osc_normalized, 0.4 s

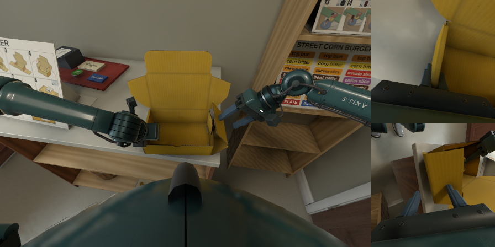R 441 -148 86, 8 61 -79, -3 79 61, 65. L 428 134 25, 52 -1 -85, -1 -100 1, 9. Base. Head 0 50. Camera 105 0 473, 64 0 -77, 0 -100 0

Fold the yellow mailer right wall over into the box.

[0.008, 0.336, -0.012, 0.035, -0.002, 0.002, 0.07, 0.000, 0.000, 0.000, 0.000, 0.000, 0.000, 0.89, 0.000, 0.000, 0.000, 0.000, 0.000]
